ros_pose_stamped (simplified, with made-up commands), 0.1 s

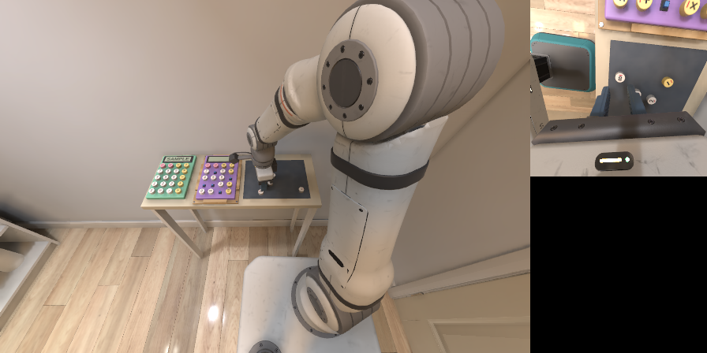R 401 175 69, 1 1 -100, 97 22 1, 29. Camera -1 153 628, 62 2 -79, 3 -100 0
pose: {position: {x: 0.4008, y: 0.1747, z: 0.0694}, orientation: {x: 0.623, y: 0.782, z: 0.006, w: 0.001}}
gripper: {position: 0.0287}

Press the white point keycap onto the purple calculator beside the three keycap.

pose: {position: {x: 0.4083, y: 0.1126, z: 0.0679}, orientation: {x: 0.756, y: 0.654, z: 0.005, w: 0.001}}
